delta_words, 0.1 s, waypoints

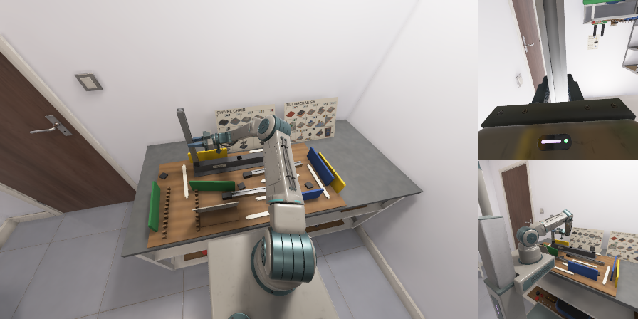R -264 594 630, -98 1 -20, 20 0 -98, 30. Base. Head -11 49. Camera 854, 0 76 65, 100 0 0

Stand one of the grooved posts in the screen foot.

R down 21 ccw 1 close 10 B500500500 E501500
